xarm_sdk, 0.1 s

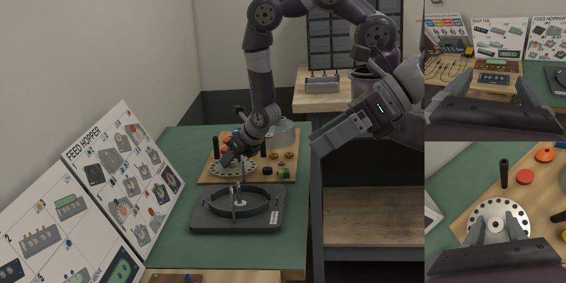R 418 -389 40, 38 -57 -73, -84 -54 -1, 46. L 400 349 338, 85 -14 -50, -29 -93 -23, 94. Base. Camera 699 1215 678, -13 -93 -33, -98 18 -10
right.set_servo_cartesian([418.0, -388.7, 40.5, -179.0, -43.4, -58.0])
right.set_gripper_position(416)
left.set_servo_cartesian([399.8, 348.9, 338.4, -155.4, -56.7, -38.3])
left.set_gripper_position(850)
base.move(0.0, 0.0, 0.0)

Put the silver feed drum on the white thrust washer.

right.set_servo_cartesian([418.2, -388.7, 40.6, -179.0, -43.4, -58.0])
right.set_gripper_position(54)
left.set_servo_cartesian([400.0, 348.9, 338.3, -155.3, -56.7, -38.4])
base.move(0.1, 0.2, 0.0)
